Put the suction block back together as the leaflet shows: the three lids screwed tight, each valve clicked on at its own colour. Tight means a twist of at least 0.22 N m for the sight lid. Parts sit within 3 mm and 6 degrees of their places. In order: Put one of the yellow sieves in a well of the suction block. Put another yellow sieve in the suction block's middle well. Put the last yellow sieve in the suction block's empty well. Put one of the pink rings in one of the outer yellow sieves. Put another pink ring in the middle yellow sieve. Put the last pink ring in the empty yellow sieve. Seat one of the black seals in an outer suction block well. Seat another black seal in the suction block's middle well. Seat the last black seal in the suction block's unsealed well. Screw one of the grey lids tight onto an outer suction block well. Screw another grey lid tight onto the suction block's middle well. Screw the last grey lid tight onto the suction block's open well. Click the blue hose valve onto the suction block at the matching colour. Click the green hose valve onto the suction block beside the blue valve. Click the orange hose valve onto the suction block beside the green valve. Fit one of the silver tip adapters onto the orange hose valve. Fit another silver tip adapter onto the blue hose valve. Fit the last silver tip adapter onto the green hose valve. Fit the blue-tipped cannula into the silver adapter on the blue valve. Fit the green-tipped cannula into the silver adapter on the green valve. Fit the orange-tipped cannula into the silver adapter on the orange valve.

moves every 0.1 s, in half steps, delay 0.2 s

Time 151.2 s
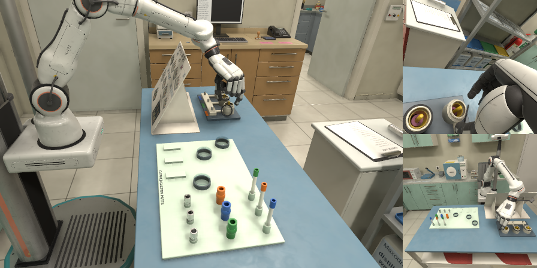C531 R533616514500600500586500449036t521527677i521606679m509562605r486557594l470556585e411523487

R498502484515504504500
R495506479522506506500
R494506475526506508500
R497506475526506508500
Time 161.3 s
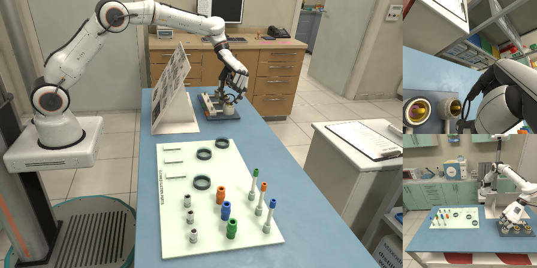C531 R535614515480593470590505457028t521532677i522600678m509562594r486559584l470557576e425536497

R501500504488496504500
R498498501494498502500
hold
hold
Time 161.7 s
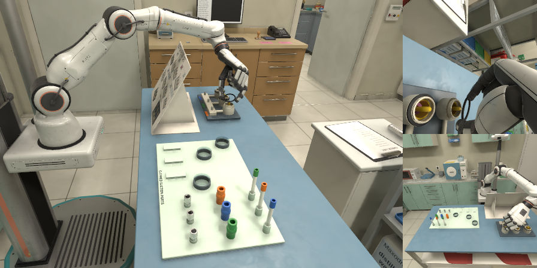C531 R535614517479587456592502460028t521532677i522600678m509562594r486559584l470557576e428542503

hold
R498508497
R496516495
R496518495
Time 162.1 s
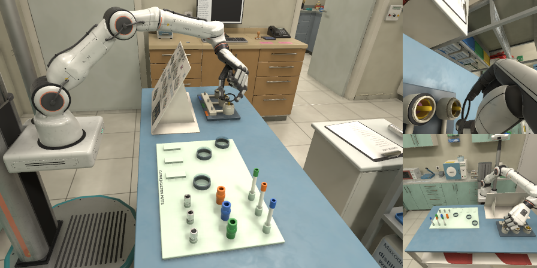C531 R535614517479587454592501460028t521532677i522600678m509562594r486559584l470557576e428542503

R496516495
R498514497
R498510497
R498508497
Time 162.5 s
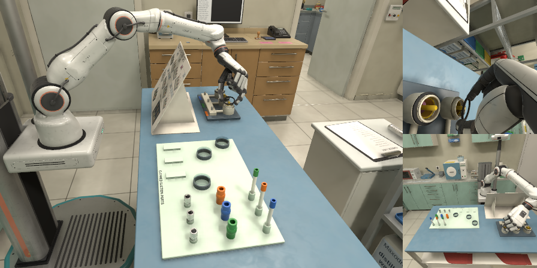C531 R535618517479587454592502460028t521532677i522600678m509562594r486559584l470557576e428542503

R499506498
R499506498
R499506498
R498506501
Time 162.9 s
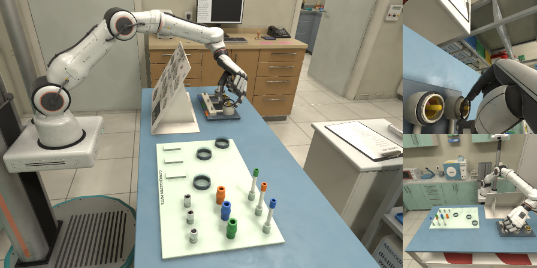C531 R535620517479587454592501460028t521532677i521600678m509562594r486559584l470557576e429543503

R498504501
R500504500
R499504498
hold
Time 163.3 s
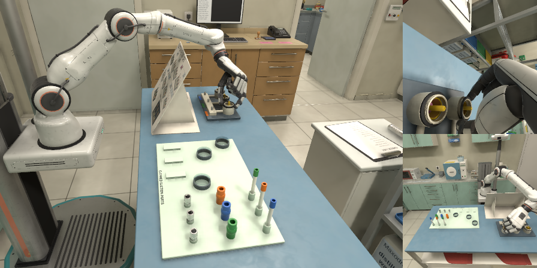C531 R535622517479587454592501460028t521532677i521600678m509562594r486559584l470557576e429543504

R497500500
hold
hold
hold
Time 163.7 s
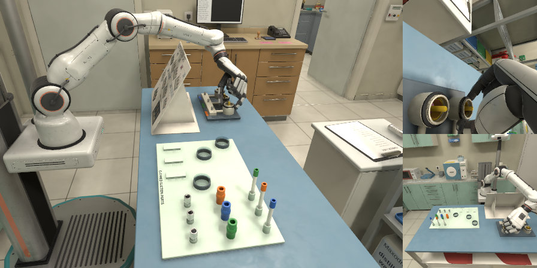C531 R535623517479587454592501460028t521532677i521600678m509562594r486559584l470557576e429543504

Rt501503500i500497500
Rt500499500i500499500
Ri500501500
Rt500498500i500501500
Rt500498500i500502500
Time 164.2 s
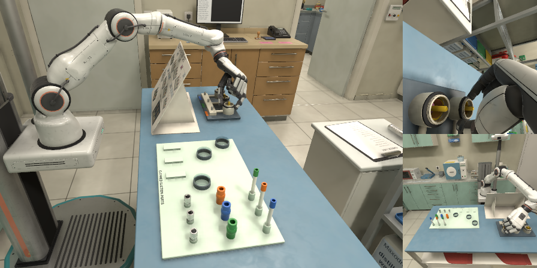C531 R535623517479587454592501460029t520532677i521601678m509562594r486559584l470557576e429543504

Rt500497500i500502500
Rt501495500i501506500m500499504r500499503l500499502
Ri501504500m500499507r500497505l500500504
Rm499500508r500497505l500500504
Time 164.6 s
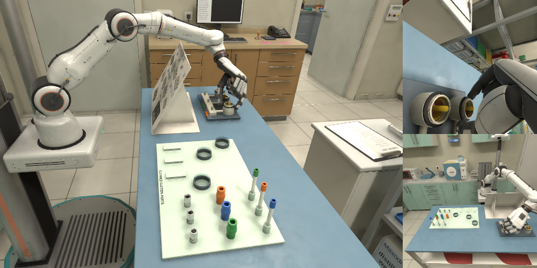C531 R535623518479587455592501460032t520530677i521603678m509562594r486559584l470557576e429544504

Rm499500506r500498504l500500504
R499490498m500500504r500500503
R499480498r500500503l500500502
R499462496499498498500l501499502
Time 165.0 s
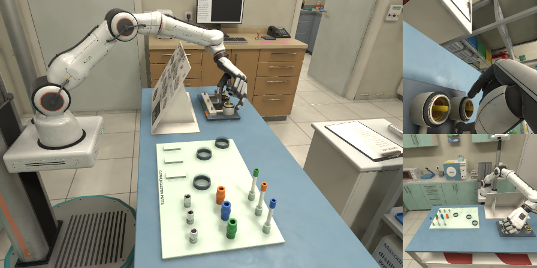C531 R535623517479587455592501460038t521526677i522607678m509562603r486556589l469557581e429543504

R498444494r500501502
R494434482504492499500
R490436463509482499500r499501501l500499501
R489444444513474498500
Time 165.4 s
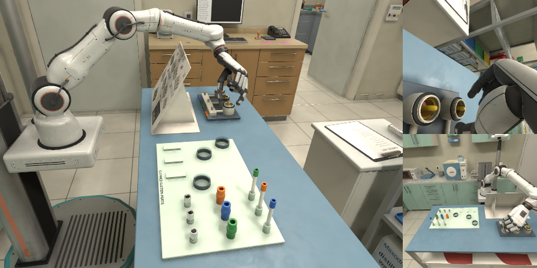C531 R535615517480586454592500461038t521526677i522608678m509561605r486556592l470556584e428541503

R486458436515472497500
R484470430518470497500m500500501
R484482430519470499500
R485488425517468500500
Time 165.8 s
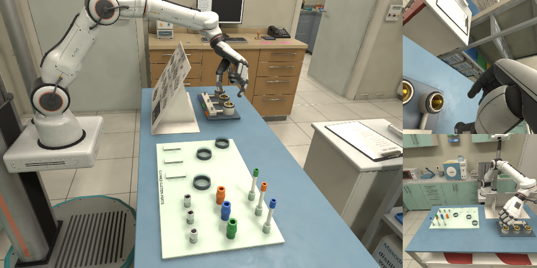C531 R533604507489590458598502478038t521526677i522608678m509561605r486557593l469555585e416527491

R484494423518468502500
R485496422518468502500
R485496422518470502500
R485498425517472503500
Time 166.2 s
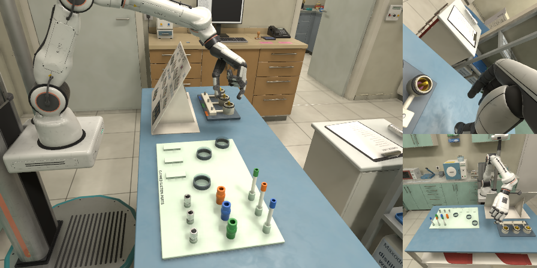C531 R531602493498595468600503502038t521526677i522608678m509561606r486557593l469555585e403517478

R487498428516472501500
R490498431516474501500
R488502432515474504500
R489504434515474504500
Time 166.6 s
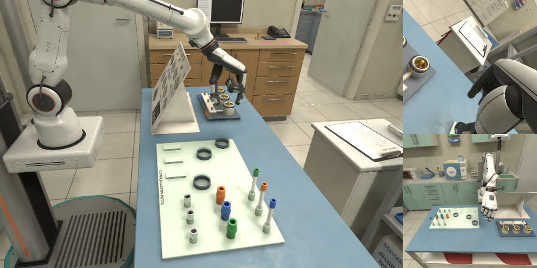C531 R528602478503598479597503525038t521526677i522608678m509561606r486557593l469555585e396514470

R489512434516472506500
R489522434516470506500
R492540434515470507500
R492554441513472508500
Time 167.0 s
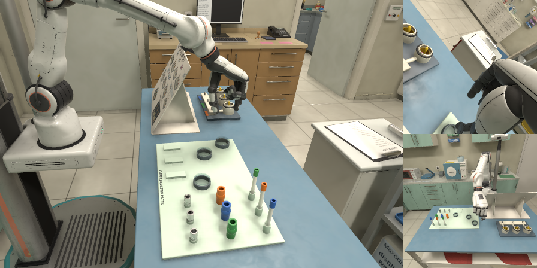C531 R526603464504599489589501545038t521526677i522608678m509561606r486557593l469555585e397514464

R494568460510480507500
R495572479506490505500
R496556495
R497538500
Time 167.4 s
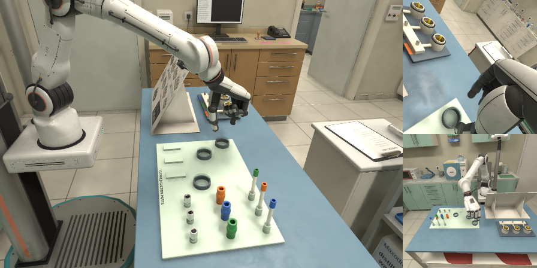C531 R524614453501600499578500562038t521526677i522608678m509561606r486557593l469555585e407519457

R497516500
hold
hold
hold
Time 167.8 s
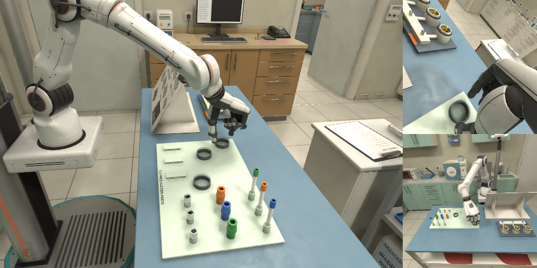C531 R524624452500600500578500563038t521526677i522608678m509561606r486557593l469555585e411521455

hold
hold
R498498501
R498498504
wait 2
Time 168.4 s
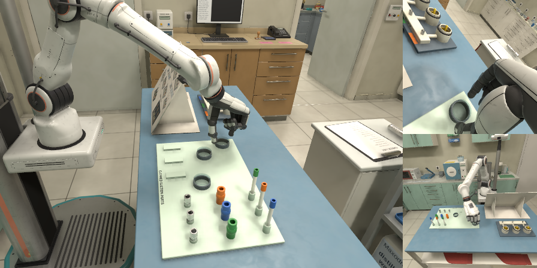C531 R524624452500600500578500563038t521526677i522608678m509561606r486557593l469555585e410521455

hold
R498506501
R498514501
R498520501
R498522501
